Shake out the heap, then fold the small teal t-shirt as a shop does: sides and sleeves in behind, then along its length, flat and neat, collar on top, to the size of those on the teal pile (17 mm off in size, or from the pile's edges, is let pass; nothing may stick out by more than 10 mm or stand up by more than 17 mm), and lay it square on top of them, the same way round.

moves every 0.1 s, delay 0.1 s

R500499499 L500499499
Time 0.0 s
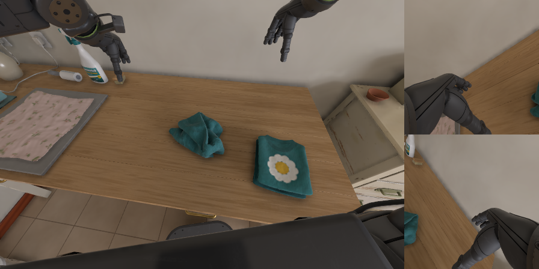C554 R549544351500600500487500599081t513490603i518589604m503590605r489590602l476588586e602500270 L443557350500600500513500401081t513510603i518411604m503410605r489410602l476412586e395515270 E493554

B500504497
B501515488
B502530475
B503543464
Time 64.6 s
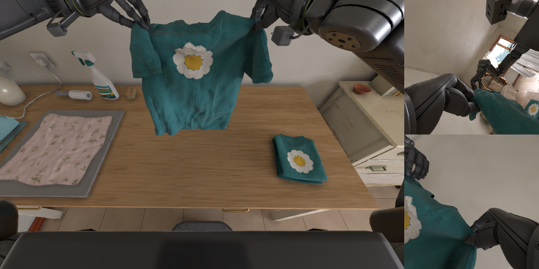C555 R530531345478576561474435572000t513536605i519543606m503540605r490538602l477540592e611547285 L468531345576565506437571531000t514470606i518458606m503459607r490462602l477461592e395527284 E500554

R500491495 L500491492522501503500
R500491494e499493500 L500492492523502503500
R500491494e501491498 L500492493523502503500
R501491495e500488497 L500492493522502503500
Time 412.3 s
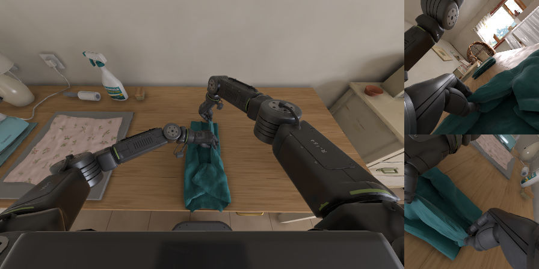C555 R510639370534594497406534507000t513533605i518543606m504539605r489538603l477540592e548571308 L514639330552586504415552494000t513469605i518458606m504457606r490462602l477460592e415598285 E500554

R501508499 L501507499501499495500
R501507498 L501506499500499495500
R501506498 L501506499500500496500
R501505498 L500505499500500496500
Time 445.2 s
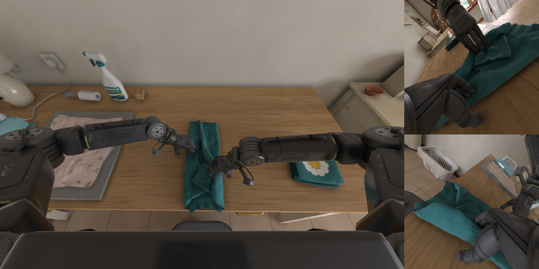C555 R520642299515599498402515512050t513508605i518571606m503571605r489571602l477573592e605572287 L481646326495600499400495493040t513487604i518434605m503434605r489434602l477432592e401576290 E500554

R516501499
R516501499
R515501499
R515500499
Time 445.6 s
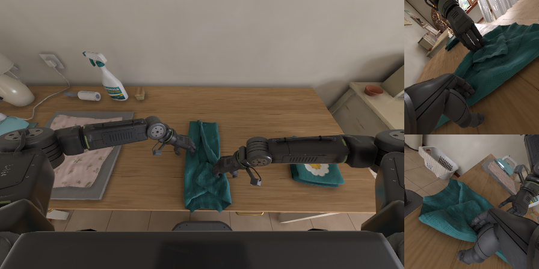C555 R525642299515599498402515512050t513508605i518571606m503571605r489571602l477573592e609570284 L481646326495600499400495493040t513487604i518434605m503434605r489434602l477432592e401576290 E500554

R514500499
R513500500
R511500500
R510500500
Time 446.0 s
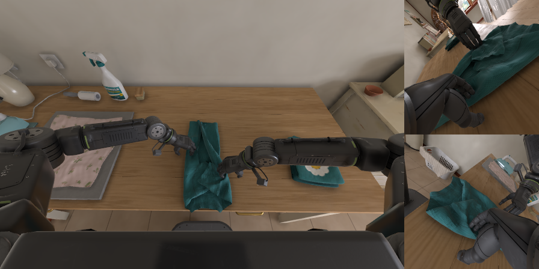C555 R529642299515599498402515512050t513508605i518571606m503571605r489571602l477573592e612568280 L481646326495600499400495493040t513487604i518434605m503434605r489434602l477432592e401576290 E500554

R509500499
R509500499
hold
R503499499
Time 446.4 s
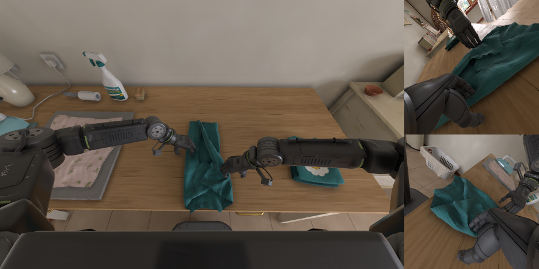C555 R533642299515599498402515512050t513508605i518571606m503571605r489571602l477573592e614567278 L481646326495600499400495493040t513487604i518434605m503434605r489434602l477432592e401576290 E500554

R501499499
hold
hold
R499495499t500502500i500497500m500497500r500498500l500497500 L500493499t500503500i500497500m500496500r500497500l500497500
R499489499t500507500m500498500r500494500l500494500 L500487499t500505500i500495500m500493500r500495500
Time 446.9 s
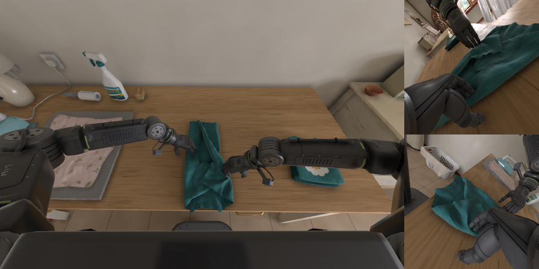C555 R533642299515599498402515512050t513508605i518571606m503571605r489571602l477573592e615567277 L481646326495600499400495493040t513487604i518434605m503434605r489434602l477432592e401576290 E500554

R499484499t500502500i500499500m500498500r500498500l500498500 L500479499
R499481499t500507500i500496500m500498500r500495500l500497500 L500477499m500498500l500497500
R499479499t500498500i500499500m500499500r500501500l500502500 L500477499500501499500m500501500l500498500
R499479499i500501500r500502500 L499480499500501498500
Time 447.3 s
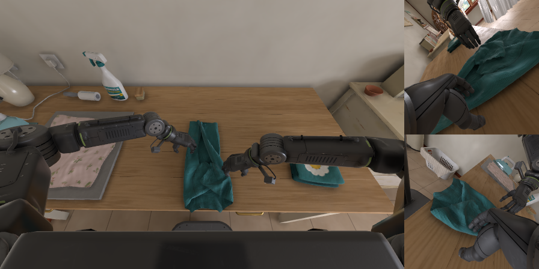C555 R533637299515599498402515512041t513514605i518567606m503568605r489566602l477568592e615565277 L481640326495600500400495493050t513492604i518430605m503428605r489429602l477428592e400573290 E500554

R500481499500500502500i500502500 L499485498500502495500
R501482501501500504500 L499488498500503492500
R503483503501501505500 L499490497500504490500
R505484506501501506500e508490490 L499491496500504489500
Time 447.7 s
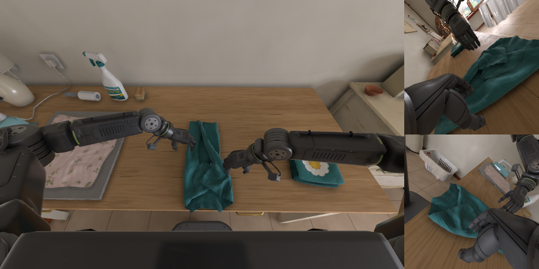C555 R533631300512599498402513512045t513511605i518568606m503568605r489569602l477570592e617563275 L481635326501600500400501496050t513492604i518430605m503429605r489429602l477427592e398572288 E500554

R508484509501501507500e508488489 L499491494499504488500
R510485513501501507500e508491488 L499492493499504488500
R513485516501501507500e508492487 L499493491500504488500
R515486519501502507500 L500494490500504488500
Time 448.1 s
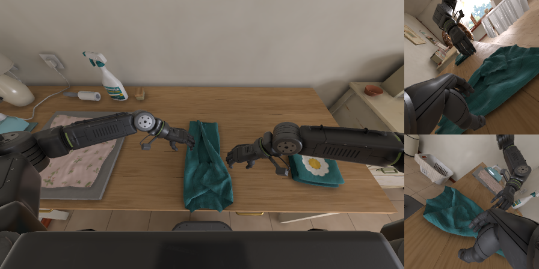C555 R536626303505600499401505514045t513510605i518568606m503568605r489569602l477570592e620559272 L481632324515599498401515500050t513492604i518430605m503429605r489429602l477427592e395574285 E500554

R517488522501502507500 L500495489500504487500
R518489525501502507500 L501496488499505488500
R519490527501501506500 L501496487499505488500
R521492527501501506500 L501497487499504489500
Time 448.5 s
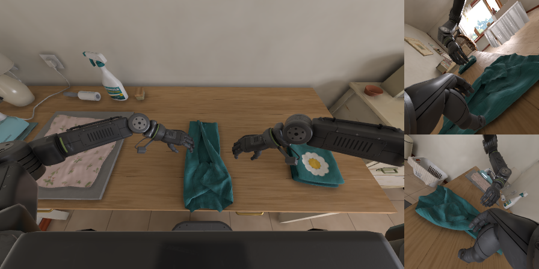C554 R541622311497600500401497516045t513510605i518568606m503568605r489569602l477570592e622558267 L482630321528596497404528505050t513492604i518430605m503429605r489429602l477427592e392577281 E500554

R521493527502501506500 L501498486500504489500
R521495526502501505500 L501498487500503490500
R520496525501501505500 L501499487500503491500
R519497524501501504500 L501499488500503492500
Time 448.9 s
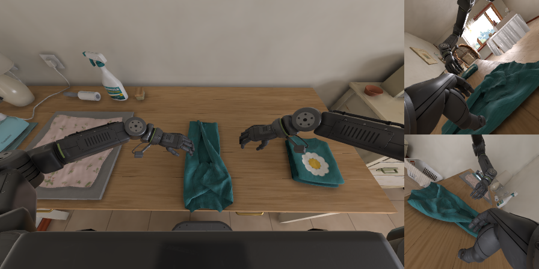C555 R547620319491600501402491516045t513510605i518568606m503568605r489569602l477570592e623558265 L483629317539592496408539509050t513492604i518430605m503429605r489429602l477427592e391580276 E500554

R517499522501501504500 L501500489500503493500
R514499519501501503500 L501500491500502494500e499503496
R509499512 L501499493
L500500496
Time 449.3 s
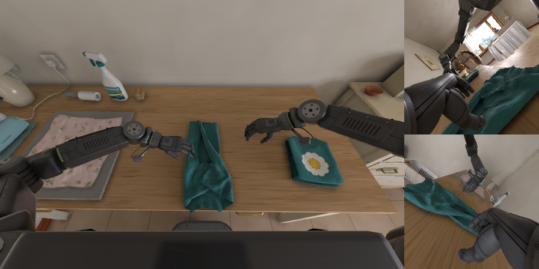C555 R553619328486599502403485517045t513510605i518568606m503568605r489569602l477570592e623559266 L483629313547588494413547512050t513492604i518430605m503429605r489429602l477427592e390583274 E500554

hold
R500500499
hold
L500499499
L502499499t500497500i500501500r500502500l500502500
L506499499500501499500t500491500i500504500m500502500
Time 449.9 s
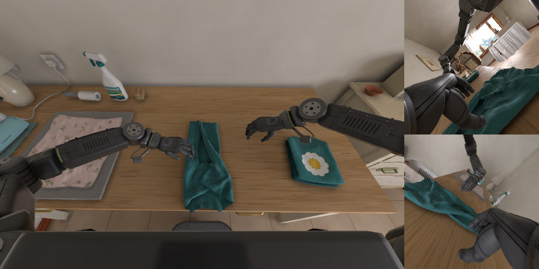C555 R554619329485599503403485517045t513510605i518568606m503568605r489569602l477570592e623559267 L483629313547588494413548512050t513492604i518430605m503429605r489429602l477428592e390582273 E500554

L511500499t500497500i500501500m500501500r500502500
L515500499t500492500i500505500m500504500
L517501498t500503500i499500500m500501500
L518501498500501499500i500499500
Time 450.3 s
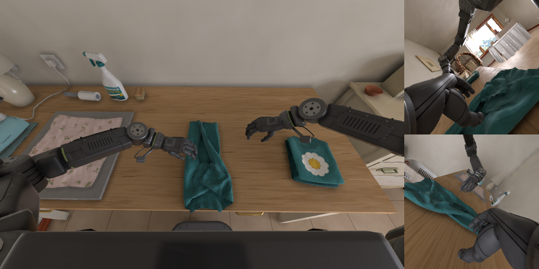C555 R554619329485599503403485517045t513510605i518568606m503568605r489569602l477570592e623559267 L486629313548587493413548513041t513486604i518433605m503431605r489431602l477429592e391583275 E500554

L519501498i500498500
L520502499499501499500
L521503499500501499500
L521503498500501498500
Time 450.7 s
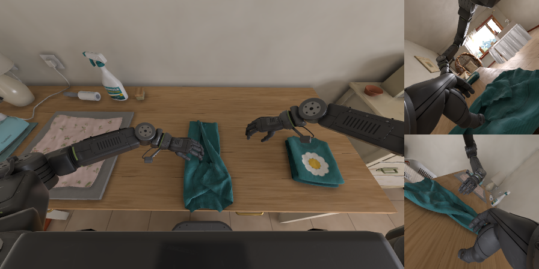C555 R554619329485599503403485517045t513510605i518568606m503568605r489569602l477570592e623559267 L494630312549587492414549513045t513489604i518432605m503432605r489431602l477429592e395586278 E500554

L520504498500501498500
L519505498
L518506498500501499500
L517506498500502499500e514506508
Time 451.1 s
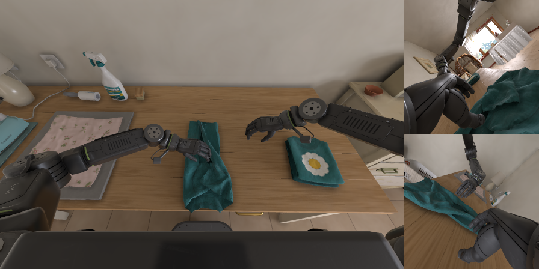C555 R554619328485599503403485517045t513510605i518568606m503568605r489569602l477570592e622559266 L500632312550586491415551514045t513489604i518432605m503432605r489431602l477429592e400589280 E500554

L515506497500502498500e513506507
L513506498
L511508497
L510510498
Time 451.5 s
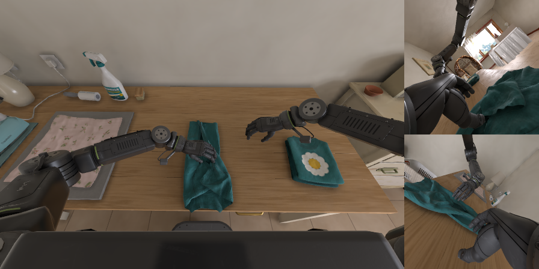C555 R554620328485599503403485517045t513510605i518568606m503568605r489569602l477570592e622559266 L506634312551585490416552516045t513489604i518432605m503432605r489431602l477429592e404591283 E500554

L508512498
L506513498
L505512498
L504512498
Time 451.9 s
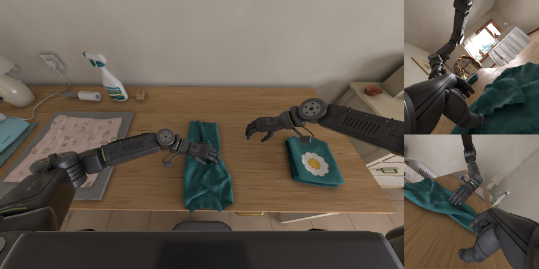C555 R554619328485599503403485517045t513510605i518568606m503568605r489569602l477570592e622559266 L508638311551585490416552516045t513489604i518432605m503432605r489431602l477429592e407594283 E500554

L502509498
hold
hold
hold
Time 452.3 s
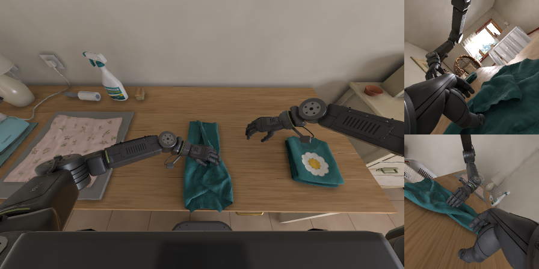C555 R554619328485599503403485517045t513510605i518568606m503568605r489569602l477570592e622559266 L509641311551585490416552516045t513489604i518432605m503432605r489431602l477429592e409596282 E500554

hold
L503499499
L506500498
L510500497
L511501497
L513501497
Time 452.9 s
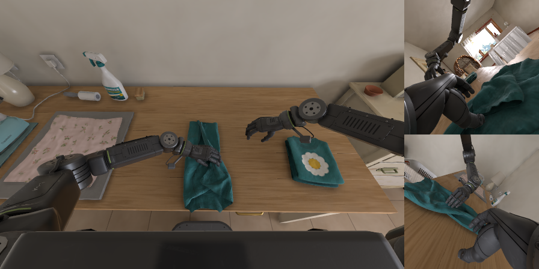C555 R554619328485599503403485517045t513510605i518568606m503568605r489569602l477570592e622559266 L511641311551585490416552516045t513489604i518432605m503432605r489431602l477429592e410596283 E500554

L513501497
L512501497
L510500497
L506500498
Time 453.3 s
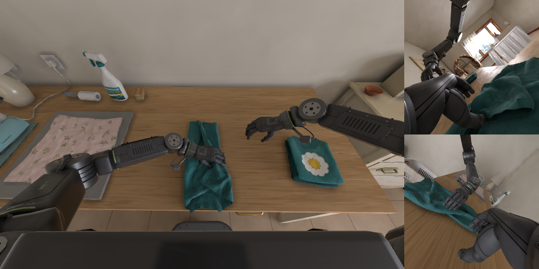C555 R554619328485599503403485517045t513510605i518568606m503568605r489569602l477570592e622559266 L516642310551585490416552516045t513489604i518432605m503432605r489431602l477429592e413597284 E500554

hold
hold
hold
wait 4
L499500499500500502500t500495500i500505500m500505500r500505500l500505500e500495505
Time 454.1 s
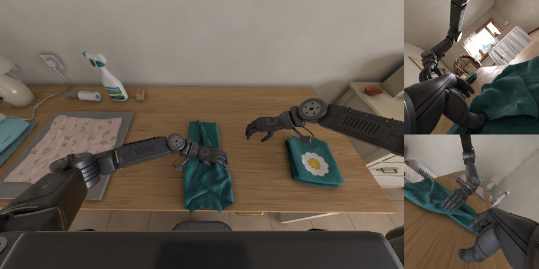C555 R554619328485599503403485517045t513510605i518568606m503568605r489569602l477570592e622559266 L517642310551585490416552516045t513489604i518432605m503432605r489431602l477429592e414598285 E500554

L499500498500500503500e500492507
L499500498501500505500t500495500i500505500m500505500r500505500l500505500
L499501498501500505500t500496500i500505500m500505500r500505500l500505500
L498501498501500506500t500496500i500505500m500505500r500505500l500505500
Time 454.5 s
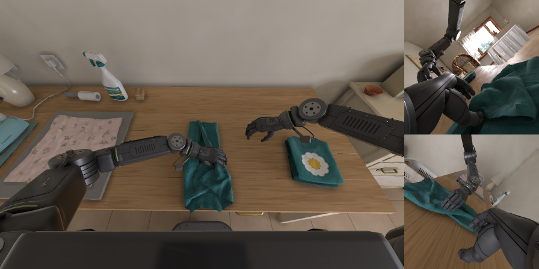C555 R554619328485599503403485517045t513510605i518568606m503568605r489569602l477570592e622559266 L517642309548587491414549516034t513484604i517437605m503437605r489437602l477435592e414596286 E500554

L498501498501500506500t500496500i500505500m500505500r500505500l500505500
L498501498501500506500t500496500i500505500m500505500r500505500l500505500
L498501499501500505500t500496500i500505500m500505500r500505500l500505500
L498501499501500505500t500496500i500505500m500505500r500506500l500505500
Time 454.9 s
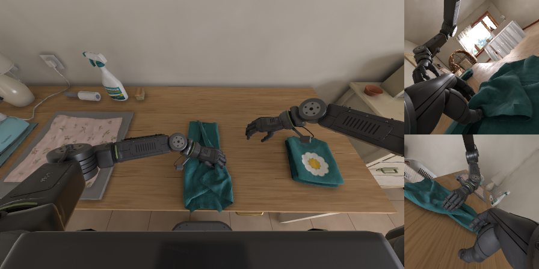C555 R554620328485599503403485517045t513510605i518568606m503568605r489569602l477570592e622559266 L516643309542590492411543516023t513480604i517444605m503444605r489443602l477442592e414592289 E500554

L498501499501500505500t500496500i500505500m500505500r500506500l500505500
L498501499502500505500t500496500i500506500m500505500r500506500l500505500
L498502499501500506500t500495500i500506500m500505500r500506500l500506500
L497502499501500506500t500495500i500506500m500506500r500506500l500506500
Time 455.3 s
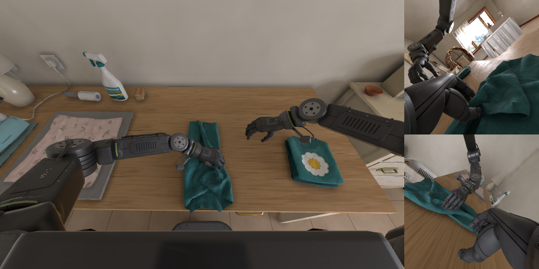C555 R554620328485599503403485517045t513510605i518568606m503568605r489569602l477570592e622559266 L516644309537593493409537517012t513475605i517450606m503450606r489451602l476448592e414590291 E500554

L496502499501500506500t500495500i500506500m500506500r500506500l500506500
L494501500501500505500t500495500i500507499m500506500r500506500l500506500
L493501500501500504500t500494500i500507498m500506499r500506499l501506500
L494500501t500493499i500507498m500507499r500505499l501505500
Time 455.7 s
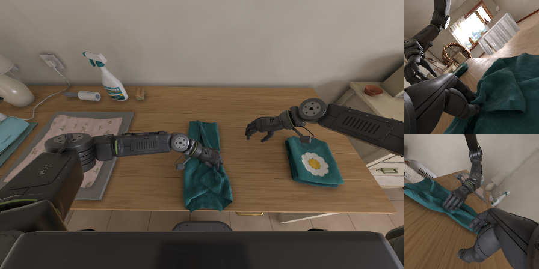C555 R554620328485599503403485517045t513510605i518568606m503568605r489569602l477570592e622559266 L515645309531595494407532517004t513472605i518455606m503455606r489457603l476455592e414586294 E500554

L496500500t501490497m500504498
Lt502475491i498513495m501507496
Lt504463481i497520490m501511493
Lt506460477i498523488m501513493
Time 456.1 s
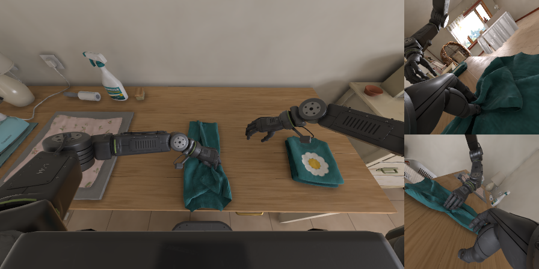C555 R554620328485599503403485517045t513510605i518568606m503568605r489569602l477570592e622559266 L513645310529595494406530517001t512471606i517457606m503457606r489462602l477460592e414585294 E500554

Lm500513493
hold
hold
hold
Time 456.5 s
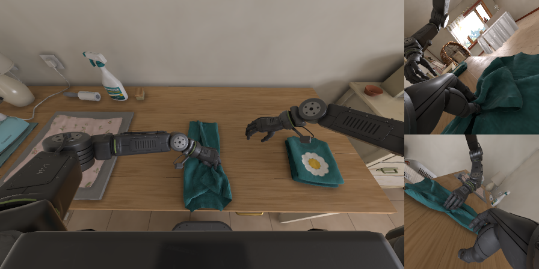C555 R554620328485599503403485517045t513510605i518568606m503568605r489569602l477570592e622559266 L513645310529595494406530517000t513470605i518458606m503457606r489462602l477460592e414585294 E500554

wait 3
L500496498500501501500
L500492498
L500487497501501502500
L500484497501501502500
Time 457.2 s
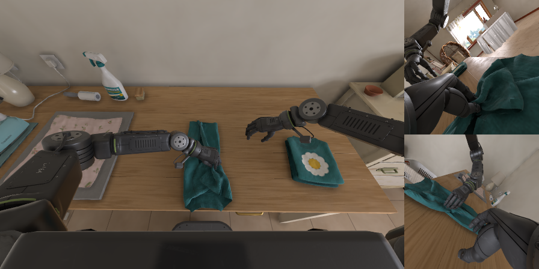C555 R554620328485599503403485517045t513510605i518568606m503568605r489569602l477570592e622559266 L513644310529596494406529518000t513470605i518458606m503457606r489462602l477460592e414585294 E500554

L501482497501501503500e501482510
L501481497501501503500
L501483497
L501486497500501502500
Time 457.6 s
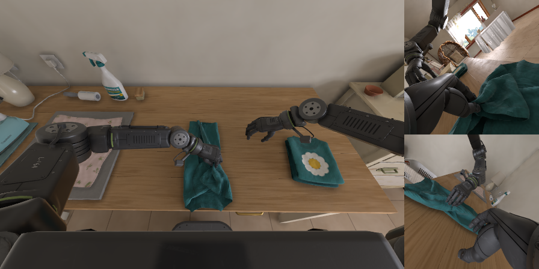C555 R554619328485599503403485517045t513510605i518568606m503568605r489569602l477570592e622559266 L514639309526597495405526519000t513470605i518458606m503457606r489462602l477460592e414579297 E500554

L500491498500501501500
hold
hold
hold
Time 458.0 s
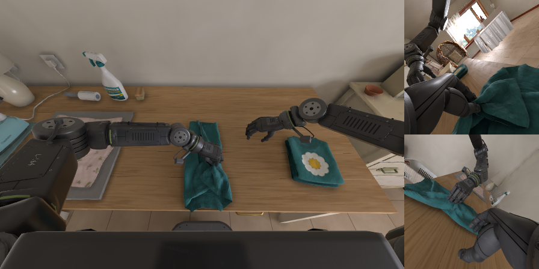C555 R554619328485599503403485517045t513510605i518568606m503568605r489569602l477570592e622559266 L514635309524597495405525520000t513470605i518458606m503457606r489462602l477460592e414576298 E500554

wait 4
L501495499500500501500
L503492499501500502500
L505488499501500503500
L506487499501500504500
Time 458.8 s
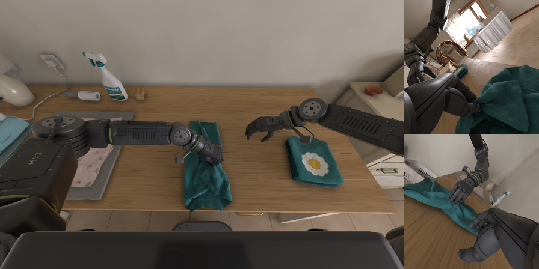C555 R554619328485599503403485517045t513510605i518568606m503568605r489569602l477570592e622559266 L514634309523597495405524520000t513470605i518458606m503457606r489462602l477460592e414575299 E500554

L508487499501501505500
L509487499501501505500
L511489499501502505500
L511490499501501505500
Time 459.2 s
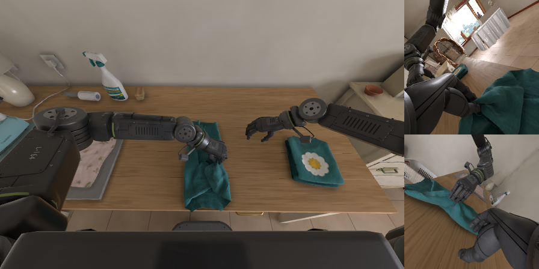C555 R554619328485599503403485517045t513510605i518568606m503568605r489569602l477570592e622559266 L517630309518598496404518521000t513470605i518458606m503457606r489462602l477460592e417571302 E500554

L510493499501501505500
L508495498501501504500
L505497498
hold
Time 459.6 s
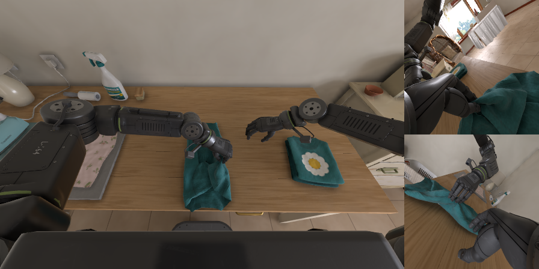C555 R554619328485599503403485517045t513510605i518568606m503568605r489569602l477570592e622559266 L520628309513599497403513522000t513470605i518458606m503457606r489462602l477460592e422568305 E500554

hold
hold
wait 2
L503501499501500501500e507496503
L507503499501500503500
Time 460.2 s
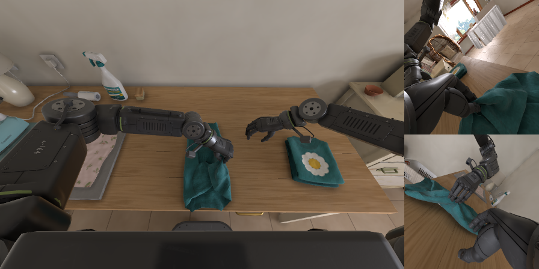C555 R554619328485599503403485517045t513510605i518568606m503568605r489569602l477570592e622559266 L521627309512599497403512523000t513470605i518458606m503457606r489462602l477460592e423567305 E500554

L512505500502500505500
L514506500502500506500
L514507500502500506500
L514508499502500506500
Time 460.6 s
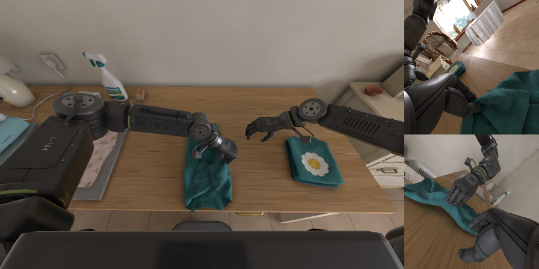C555 R554620328485599503403485517045t513510605i518568606m503568605r489569602l477570592e622559266 L525630309506600499403506523000t513470605i518458606m503457606r489462602l477460592e429566307 E500554

L512509499502500507500
L510509499502500507500
L507508500502500506500
L505506499502500504500
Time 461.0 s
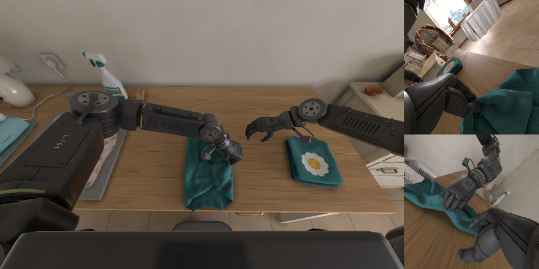C555 R554620328485599503403485517045t513510605i518568606m503568605r489569602l477570592e622559266 L529633309498600500403498523000t513470605i518458606m503457606r489462602l477460592e436565309 E500554

hold
L500501499501500501500
hold
hold
hold
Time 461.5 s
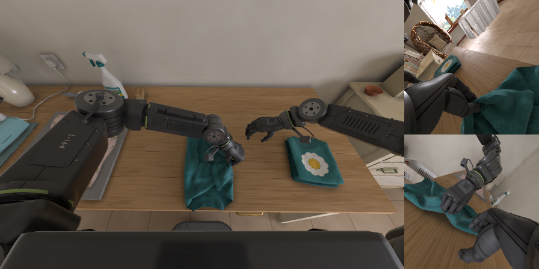C555 R554620328485599503403485517045t513510605i518568606m503568605r489569602l477570592e622559266 L530634309495600502403495523000t513470605i518458606m503457606r489462602l477460592e440565309 E500554

L498504499500500499500
L495508499499500498500
L493510499499500496500
L491509499498500495500
L490506499498499494500
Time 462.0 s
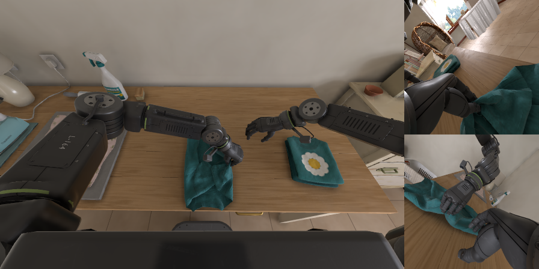C555 R554620328485599503403485517045t513510605i518568606m503568605r489569602l477570592e622559266 L529636309497600501403497523000t513470605i518458606m503457606r489462602l477460592e438567309 E500554

L489503499498500493500
L488501499499500493500
L487500499499500492500
L487501499498500492500
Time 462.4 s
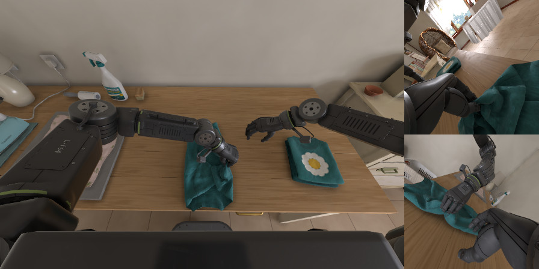C555 R554620328485599503403485517045t513510605i518568606m503568605r489569602l477570592e622559266 L526638309505600499403505523000t513469605i518458606m503458606r489462602l477460592e432571307 E500554

L487501499498500491500
L487501499498500492500
L487501499498500492500e481511490
L487501499498500492500e482511490
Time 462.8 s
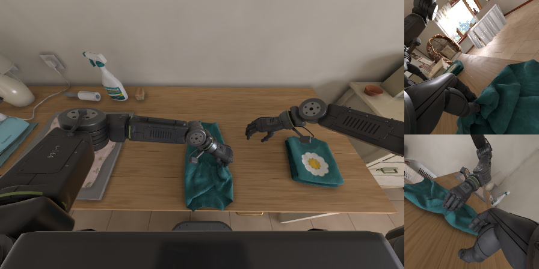C555 R554620328485599503403485517045t513510605i518568606m503568605r489569602l477570592e622559266 L522638309514599497404514523000t512469605i518458606m503458606r489462602l477460592e425575304 E500554

L487501500498500492500
L488502500498500493500
L490501499499500494500
L492501499499500495500
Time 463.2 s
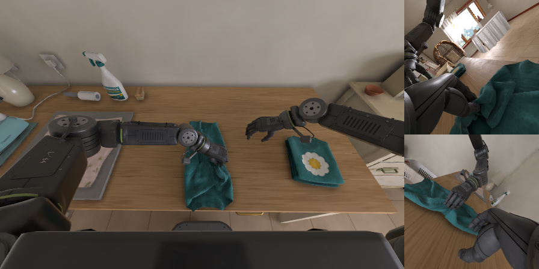C555 R554619328485599503403485517045t513510605i518568606m503568605r489569602l477570592e622559266 L518638309523597495405523523000t512469605i518458606m503458606r489462602l477460592e419578300 E500554

L493501499499500496500
L495501499499500497500
L497500499
hold
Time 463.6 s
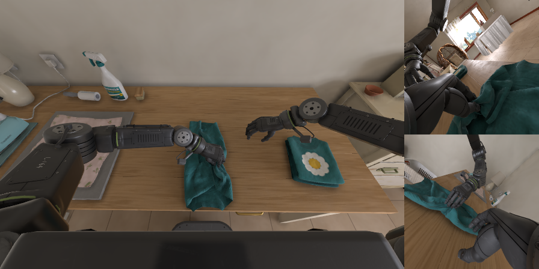C555 R554619328485599503403485517045t513510605i518568606m503568605r489569602l477570592e622559266 L516639309528596493407529522000t512469605i518458606m503458606r489462602l477460592e416581297 E500554

hold
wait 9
L499500499
L499504500
L498508500
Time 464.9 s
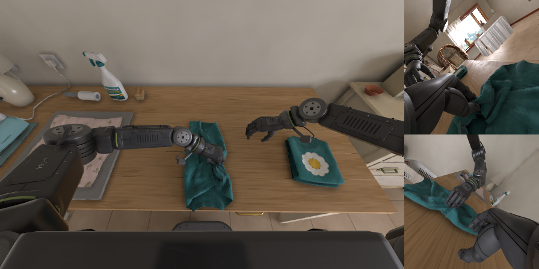C555 R554619328485599503403485517045t513510605i518568606m503568605r489569602l477570592e622559266 L516639309528596493407529522000t512469605i518458606m503458606r489462602l477460592e416581297 E500554

L498511501
L498512501
hold
hold
